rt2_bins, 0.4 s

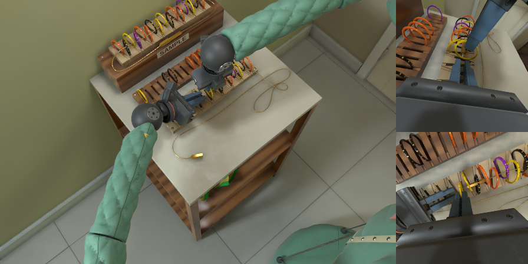R 763 23 78, 17 -3 -98, -21 -98 0, 3. L 772 54 37, -5 -90 -43, -100 5 0, 10. Camera 337 422 1017, 32 -26 -91, -67 -74 -2

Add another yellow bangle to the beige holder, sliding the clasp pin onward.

0 128 128 118 128 128 128 254 128 128 128 128 128 128 232
